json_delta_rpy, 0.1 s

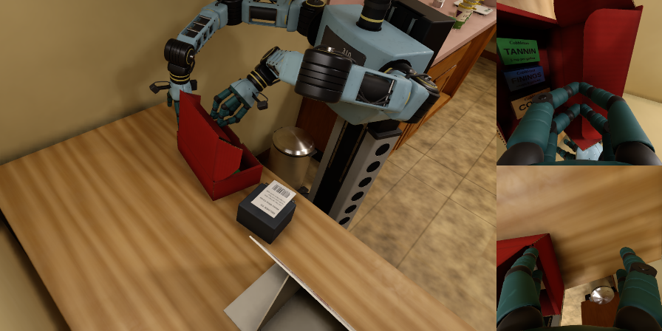R 521 -200 873, 1 -4 -100, 5 -100 4, 112, tips 19 -66 132, 19 66 131, -19 67 131, -19 -66 131. L 450 -24 974, 76 13 -63, 62 10 78, 0, tips 19 5 130, 19 -5 132, -19 -4 131, -19 6 131. Base. Camera 714 689 1541, -34 -63 -70, -92 37 11

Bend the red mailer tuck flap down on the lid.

{"left": {"position": {"x": -4.0, "y": -1.1, "z": 8.6}, "rotation": {"roll": -0.8, "pitch": 3.0, "yaw": 0.0}, "thumb": {"thumb_x": 0.0, "thumb_y": -1.2, "thumb_z": -1.1}, "index": {"index_x": 0.0, "index_y": 1.0, "index_z": -1.0}, "middle": {"middle_x": 0.0, "middle_y": 1.1, "middle_z": -1.0}, "ring": {"ring_x": 0.0, "ring_y": -1.0, "ring_z": -1.0}}}
